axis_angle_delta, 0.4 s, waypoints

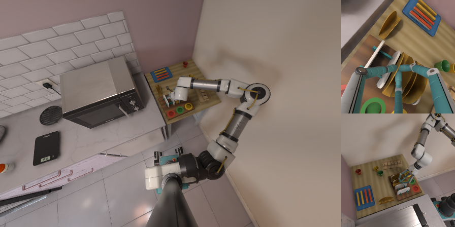R 591 -115 993, 53 7 -85, 28 -95 10, 2, tips 0 -8 200, 6 4 199, -5 4 200. Base. Camera 90 -17 1814, 38 -6 -92, -16 -99 0

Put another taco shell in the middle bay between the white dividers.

position: 0.0 0.0 -0.6; gripper: 0.0; thumb: 0.0 0.5 -0.2; index: -0.1 -0.4 -0.1; middle: 0.3 -0.5 -0.2
